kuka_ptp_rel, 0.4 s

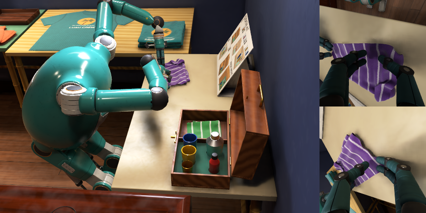R joints 118 20 -74 106 -123 69 55, 402 235 824, 28 52 -80, -38 -71 -60, 16, tips 0 -17 146, 12 16 147, -12 16 147. L joints 102 132 -90 120 -49 63 98, 346 420 826, 9 -42 -90, -17 89 -43, 26, tips 0 21 145, 12 -22 147, -12 -22 147. Torso joints 325. Base. Camera 640 -1384 1825, -14 81 -57, 99 13 -6

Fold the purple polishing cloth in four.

R: GRIP(20.3)
L: PTP_REL {A1 -1.45, A2 6.51, A3 -0.66, A4 6.74, A5 0.08, A6 -1.62, A7 -1.29}
L: GRIP(33.4)
L: SET_thumb({thumb_x 0.0, thumb_y 1.1, thumb_z 0.0})
